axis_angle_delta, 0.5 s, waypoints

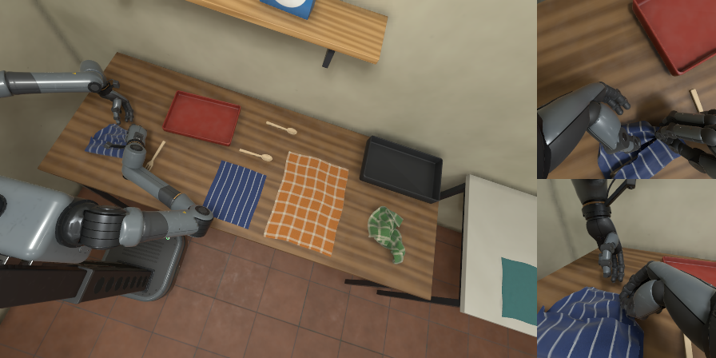R 478 16 57, 11 58 -81, 99 -3 11, 0, tips 18 45 121, 24 55 123, 6 53 123, -14 43 56. L 540 68 63, -71 -26 -66, -69 3 73, 56, tips 17 -11 123, 27 -83 124, 6 -83 125, -13 -40 67. Base. Camera 50 -585 1146, 35 -2 -94, 24 -96 11

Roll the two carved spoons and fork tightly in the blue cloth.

right position: -0.8 0.1 0.4; rotation: 0.14 -0.99 -0.02 1.1; thumb: 0.1 0.6 -0.3; index: 0.0 -0.5 -0.2; middle: 0.0 -0.3 -0.1; ring: 0.0 -0.1 0.0
left position: -1.3 -0.9 -1.2; rotation: 0.68 0.36 -0.64 4.2; gripper: 5.6; thumb: 0.0 0.0 0.0; index: 0.0 0.0 0.0; middle: 0.0 0.0 0.0; ring: 0.0 0.0 0.0
base: 0.0 0.0 0.0
